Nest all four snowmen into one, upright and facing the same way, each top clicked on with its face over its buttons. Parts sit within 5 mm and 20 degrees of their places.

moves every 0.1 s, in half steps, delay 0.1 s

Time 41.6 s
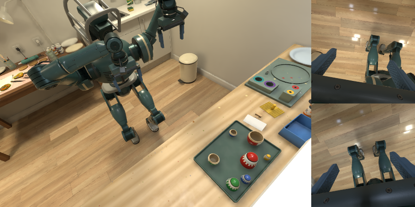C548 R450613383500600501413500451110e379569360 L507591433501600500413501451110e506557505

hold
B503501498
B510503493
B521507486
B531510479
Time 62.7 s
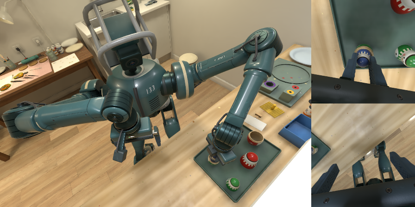C548 R469613301500600501401500488110e395569307 L538661306498600504532504405025e575569358

L500502500500500500513
L500500500
hold
hold
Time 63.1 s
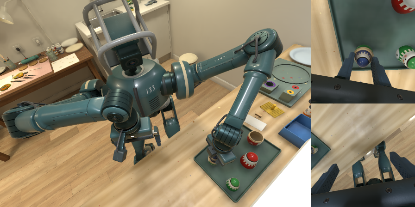C548 R469613301500600501401500488110e395569307 L538662306498600504532504405036e575569358

hold
hold
L500486500496500499500
L501472498494500498513
L501462498
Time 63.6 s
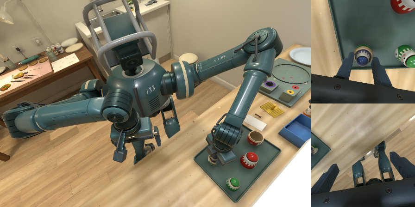C548 R469613301500600501401500488110e395569307 L538660306499600502532502405038e575569358

L501462496496500499500
L507474483
L514488469
L528498447
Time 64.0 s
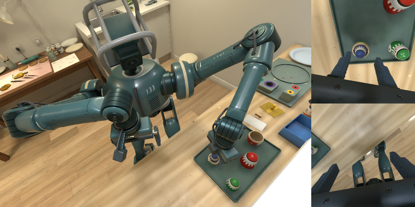C548 R469613301500600501401500488110e395569307 L539654303500600500532500405051e575567362

L537500429
L540502421e503534454
L539506423e503536454
L533510440e498526462
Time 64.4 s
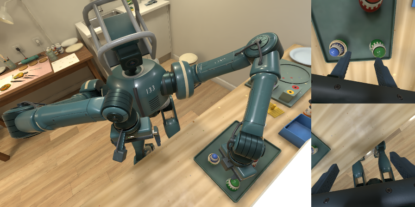C548 R469613301500600501401500488110e395569307 L547654289499600501532501405051e574571354

L522510457
L511508478
hold
hold
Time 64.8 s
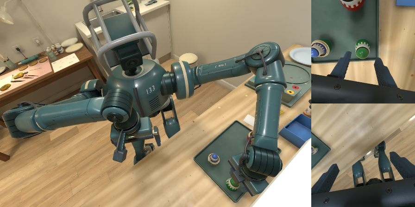C548 R469613301500600501401500488110e395569307 L551656281499600501532501405051e573575348

hold
hold
L500512500
L499526502
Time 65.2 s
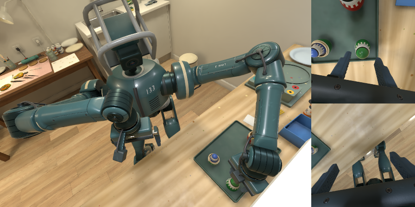C548 R469613301500600501401500488110e395569307 L551656281500600500532500405051e573575348

L499542502
L499550502
L499546502
L499534502
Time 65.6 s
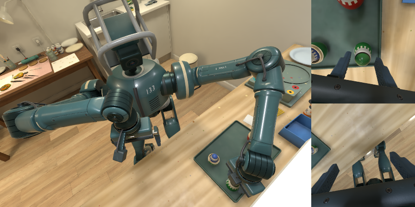C548 R469613301500600501401500488110e395569307 L551665281500600500532500405051e574577346

L500518500
L500506500
hold
L500498500498500499480
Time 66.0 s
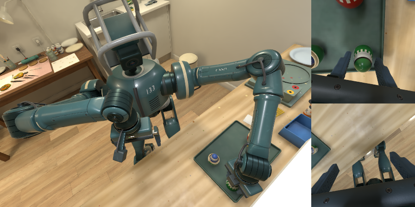C548 R469613301500600501401500488110e395569307 L551668282500600500532500405051e574579344

hold
L500500500500500500500
hold
hold
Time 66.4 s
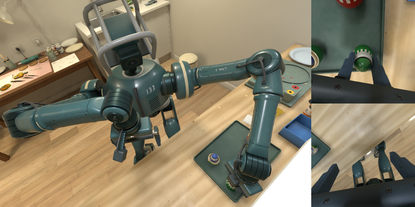C548 R469613301500600501401500488110e395569307 L551668282500600500532500405035e574578344

hold
L500484500500500500495
L499464502
L492440514500492500500
L484428530500482500500
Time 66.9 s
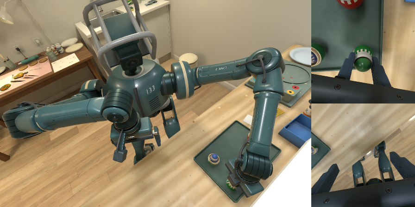C548 R469613301500600501401500488110e395569307 L551665282500600500532500405035e574577345

L473426552502468501500
L464436569503458499500
L460460579503454499500
L461482577502454501500
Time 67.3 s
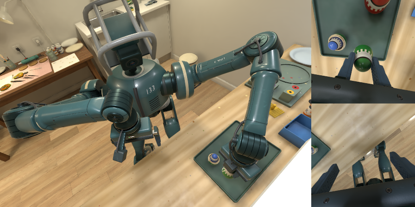C548 R469613301500600501401500488110e395569307 L545650292500600499551500414035e573569356

L468496563502462501500e502486538
L478500543502474501500
L489500522502486501500
hold
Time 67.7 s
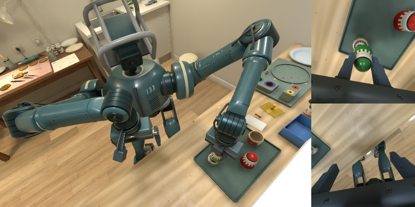C548 R469613301500600501401500488110e395569307 L538647305500600500572500431035e573565365

hold
hold
L500510500
L500520500
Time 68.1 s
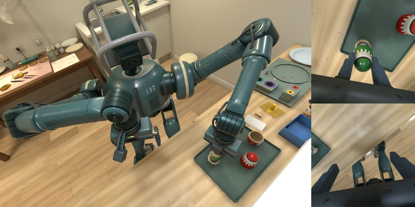C548 R469613301500600501401500488110e395569307 L538647305500600500574500433035e573564365

L499530502e510516487
L500536500e517526485
L500534500e514524486
L500524500
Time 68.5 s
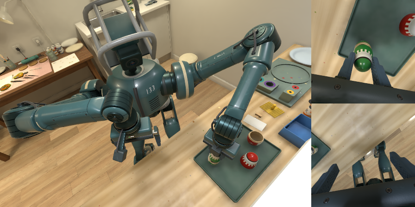C548 R469613301500600501401500488110e395569307 L538654305500600500574500433035e575567363

L500512500
hold
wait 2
L498500499
hold
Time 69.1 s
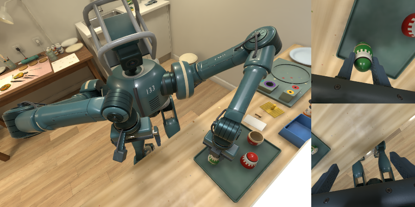C548 R469613301500600501401500488110e395569307 L538657305500600500574500433035e576569361

L498506499
L500510500
L499512502
L500512500
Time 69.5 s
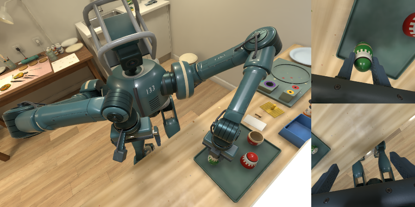C548 R469613301500600501401500488110e395569307 L537658305500600500574500432035e576569361

L500512500
L500512500
hold
hold
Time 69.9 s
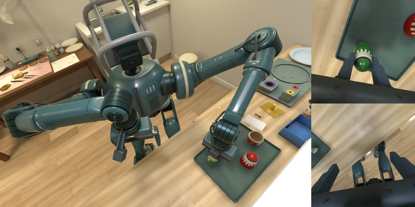C548 R469613302500600501401500488110e395569307 L537659305500600500574500432035e576569360

L502494501500498500500
L506474502500492500500
L513448505500480500500
L524430510500464500500
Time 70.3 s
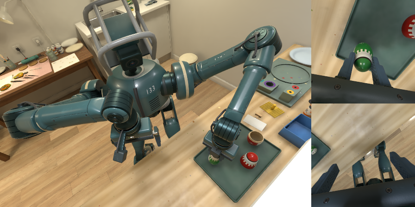C548 R469613301500600501401500488110e395569307 L538656306500600500577500436035e576569361

L538434513500446500500
L547446517502430501500
L555470520503418499500
L562488523503408499500
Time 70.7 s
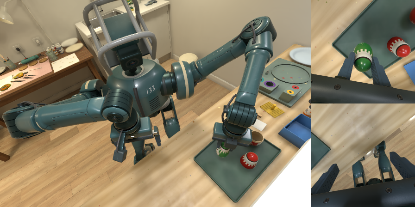C548 R469613301500600501401500488110e395569307 L547643309499600500596501474035e577566373

L568498525501398498500
L571500526501392498500
L573500527501390498500
L575500528503388499500e487486538
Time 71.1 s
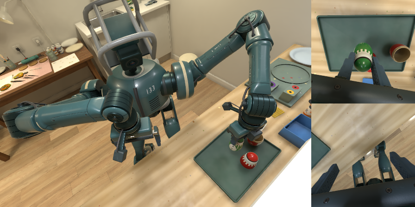C548 R469613301500600501401500488110e395569307 L561642315499600500588501547035e576565384

L573500527503390499500e497498535
L571500526503394499500e493496527
L566500524501402498500e497502525
L558498521501412498500e498502521
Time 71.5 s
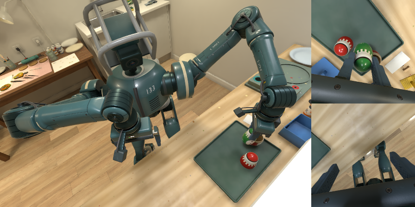C548 R469613301500600501401500488110e395569307 L576642321499600500528500596035e575563391

L550500520503424499500
L543500517503438499500e497496507
L530500510501456498500e506510511
L519500506500472500500e507510509
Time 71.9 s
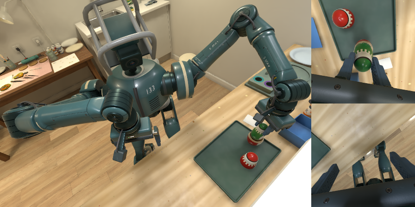C548 R469613301500600501401500488110e395569307 L586642325500600500476500597035e574563395

L509500504500486500500e501504503
hold
hold
hold
L500506500
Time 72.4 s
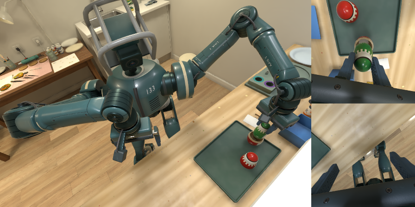C548 R469613301500600501401500488110e395569307 L588642326500600500467500595035e575565396

L499514502
L499524504
L500532504
L501538503
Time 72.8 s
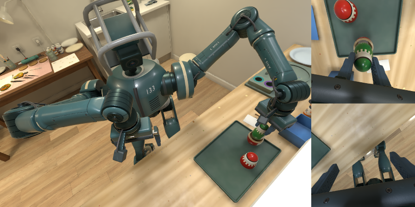C548 R469613301500600501401500488110e395569307 L588646326500600500468500595035e575565396

L499542502
L500538500
L500534500
L500526500
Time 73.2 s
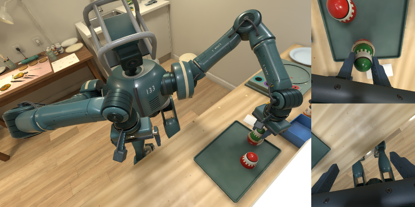C548 R469613301500600501401500488110e395569307 L588654326500600500468500595035e577567394

L500518500
L500508500
L500504500500500500513
L500500500
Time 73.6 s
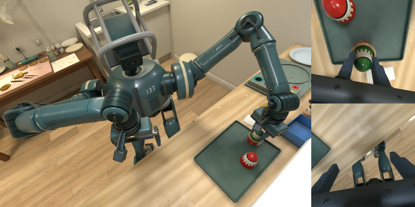C548 R469613301500600501401500488110e395569307 L588658326500600500468500595035e578569392

hold
hold
hold
hold
L500486500
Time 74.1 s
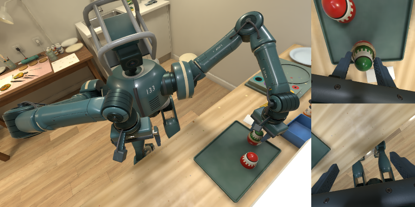C548 R469613301500600501401500488110e395569307 L588658326500600500468500595048e578569392

L500472500500500500513
L500460500
L499456497
L493464491500502500500
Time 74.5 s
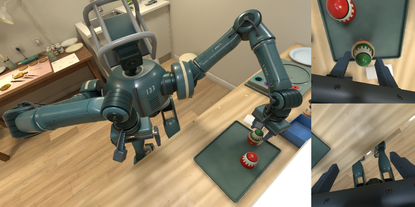C548 R469613301500600501401500488110e395569307 L588653326500600500468500595058e577567394

L487478480500504500500
L477492461500508500500
L465500443500512500500
L458502432500516500500
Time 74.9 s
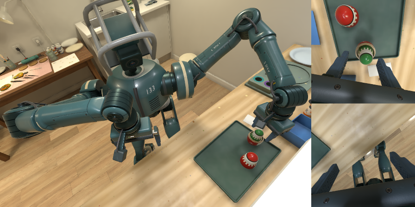C548 R469613301500600501401500488110e395569307 L585647322500600500471500596061e576566391

L457500429500516500500
L461500435500514500500
L468502446499510502500
L480506468499506502500
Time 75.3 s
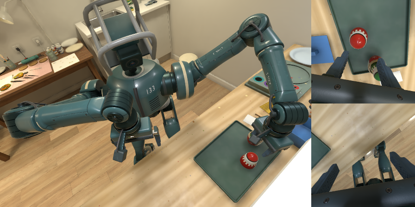C548 R469613301500600501401500488110e395569307 L577647307500600501481499598061e577566377

L493512486497504501487
L499516497498502499500
L500518500
hold
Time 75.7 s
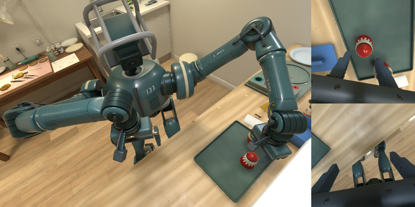C548 R469613301500600501401500488110e395569307 L574650303500600500485500599049e577566372

L500504500
hold
hold
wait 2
L497508501
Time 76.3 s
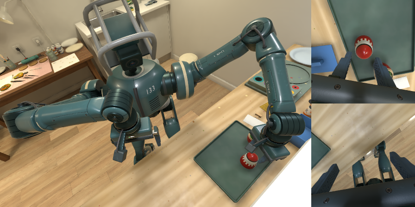C548 R469613301500600501401500488110e395569307 L574651303500600500485500599048e577567372

L497520501
L497534501
L499544502
L499548502
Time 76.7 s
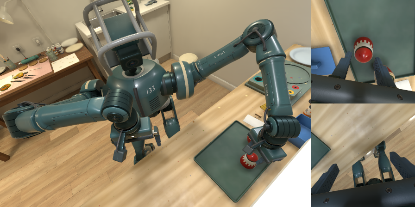C548 R469613301500600501401500488110e395569307 L574655303500600500485500599048e577568371

L499546502
L499536502
L500526500
L500514500
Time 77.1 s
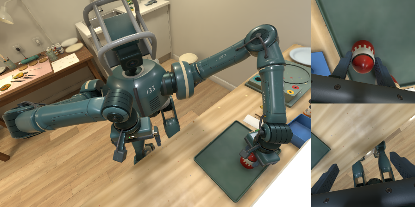C548 R469613301500600501401500488110e395569307 L574665303500600500485500599048e578570367

hold
hold
L500500500500500500493
hold
hold
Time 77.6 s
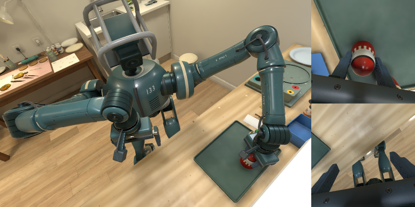C548 R469613301500600501401500488110e395569307 L574666303500600500485500599047e579571366

hold
hold
L500500500500500500495
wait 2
L500482500
L500464500
L500438500
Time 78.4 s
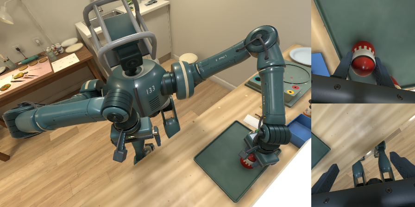C548 R469613301500600501401500488110e395569307 L574666303500600500485500599045e578570367

L502422501
L508412512500506500500
L519414527500514500500
L532430549500524500500
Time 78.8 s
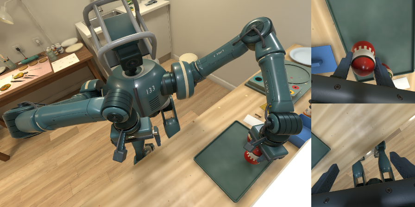C548 R469613301500600501401500488110e395569307 L574650304500600500486500599045e576566374

L543450565502530501500
L548474573502534501500
L547492571500534500500
L537502558500530500500
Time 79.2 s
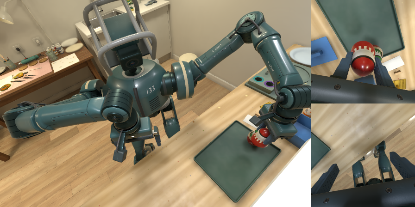C548 R469613301500600501401500488110e395569307 L583638317500600499506501600045e578568391

L525502540503520499500
L513502520503510499500
hold
hold
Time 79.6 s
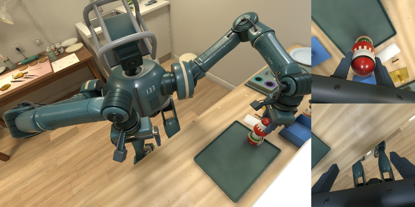C548 R469613301500600501401500488110e395569307 L588638326500600500522500598045e579572400

hold
L500508500
L501518503
L501530503
L499538502
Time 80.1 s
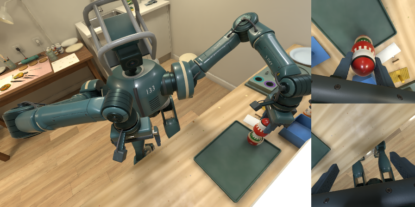C548 R469613301500600501401500488110e395569307 L588640326500600500522500598045e579572400

L499544502
L499542502
L500534500
L500522500
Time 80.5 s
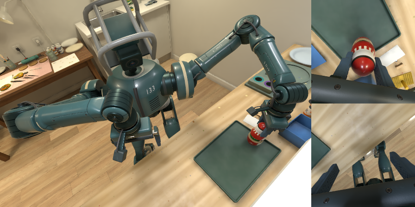C548 R469613301500600501401500488110e395569307 L588649327500600500522500598045e581574399

L500510500
L500504500
hold
hold
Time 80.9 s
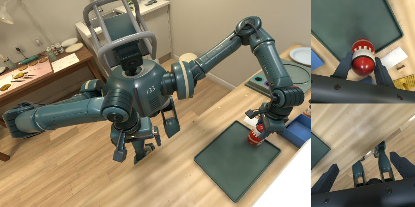C548 R469613301500600501401500488110e395569307 L588652327500600500522500598045e582575398

hold
L500500500
L500504500
L500508500
L500512500
L500512500
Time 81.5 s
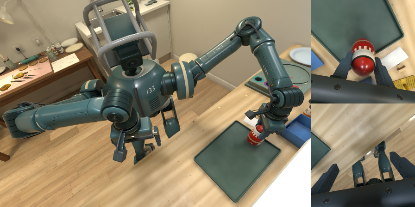C548 R469613301500600501401500488110e395569307 L588652326500600500522500598045e582575398

L500512500
L500512500
hold
hold
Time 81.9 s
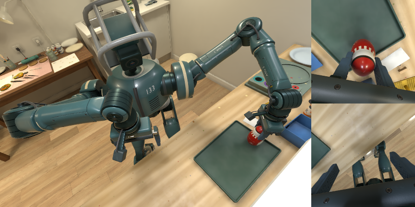C548 R469613301500600501401500488110e395569307 L588654326500600500522500598045e582576397

L500502500
L500498500
L500496500
L500496500500500500513
hold
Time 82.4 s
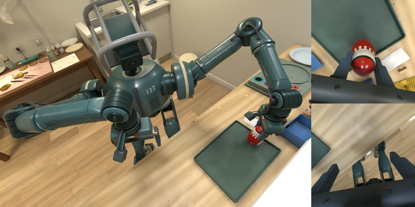C548 R469613301500600501401500488110e395569307 L588654326500600500522500598045e582576397

hold
hold
hold
hold
L500486500
